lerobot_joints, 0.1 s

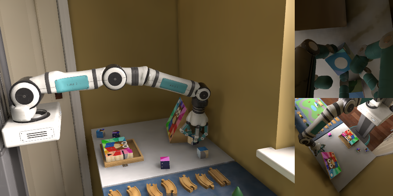R joints 4 79 32 12 74 65, 792 -2 56, -6 20 -98, 28 -94 -21, 37, tips 0 -32 146, 26 -8 108, 14 19 147, -13 19 147, -25 -8 108. Torso joints 632. Base. Camera 258 -1185 631, 24 93 -27, 96 -26 -6
{"j1.pos": 4.1, "j2.pos": 78.6, "j3.pos": 32.2, "j4.pos": 11.9, "j5.pos": 73.7, "j6.pos": 65.3, "grip.pos": 23, "thumb_x.pos": 0.0, "thumb_y.pos": -32.3, "thumb_z.pos": 146.3, "index_x.pos": 25.9, "index_y.pos": -8.2, "index_z.pos": 108.3, "middle_x.pos": 13.6, "middle_y.pos": 19.1, "middle_z.pos": 146.8, "ring_x.pos": -13.2, "ring_y.pos": 19.1, "ring_z.pos": 146.8, "little_x.pos": -25.4, "little_y.pos": -8.2, "little_z.pos": 108.3, "t1.pos": 631.8, "forward.pos": 0.0, "left.pos": 0.0, "turn_left.pos": 0.0}

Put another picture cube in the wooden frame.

{"j1.pos": 4.2, "j2.pos": 69.7, "j3.pos": 42.7, "j4.pos": 11.3, "j5.pos": 73.2, "j6.pos": 63.4, "grip.pos": 14, "thumb_x.pos": 0.0, "thumb_y.pos": -17.3, "thumb_z.pos": 139.7, "index_x.pos": 26.0, "index_y.pos": -8.2, "index_z.pos": 108.3, "middle_x.pos": 14.0, "middle_y.pos": 7.5, "middle_z.pos": 142.7, "ring_x.pos": -13.5, "ring_y.pos": 7.3, "ring_z.pos": 142.7, "little_x.pos": -25.5, "little_y.pos": -8.2, "little_z.pos": 108.2, "t1.pos": 631.8, "forward.pos": -0.1, "left.pos": -0.2, "turn_left.pos": 0.0}
